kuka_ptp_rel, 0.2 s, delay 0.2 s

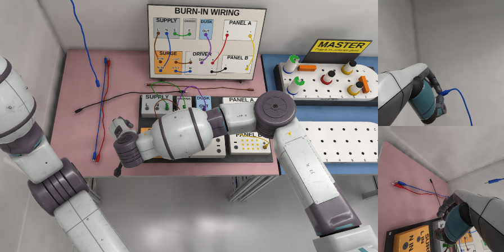R joints 98 3 -103 92 39 -82 57, 679 215 158, 26 -42 -87, 85 52 0, 33, tips 21 31 153, 34 85 155, 9 85 155. L joints 90 26 0 77 49 -80 11, 855 351 776, 55 -52 -66, -78 -4 -63, 0, tips 24 -45 133, 27 -69 135, 9 -56 78. Torso joints 552. Base. Camera 216 198 1201, 38 -18 -91, -28 -96 7

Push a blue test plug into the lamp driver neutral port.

R: GRIP(33.2)
L: GRIP(0.3)
